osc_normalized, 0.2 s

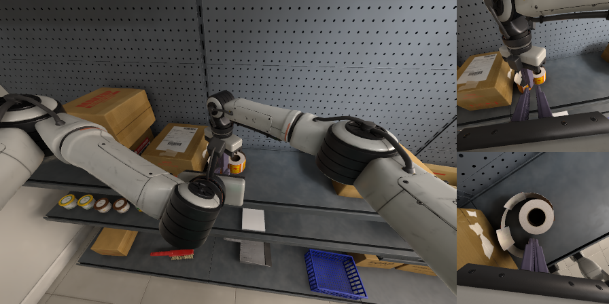R 544 57 940, 0 0 -100, -65 -76 0, 0. L 448 48 1031, 79 -5 -61, -7 -100 -1, 16. Base. Head 5 41. Camera 154 7 1372, 75 6 -66, 8 -100 0

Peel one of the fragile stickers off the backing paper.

[0.005, 0.007, -0.003, -0.001, 0.001, 0.209, 1.00, 0.010, -0.016, -0.022, -0.010, -0.018, 0.017, 0.75, 0.000, 0.000, 0.000, 0.000, 0.000]
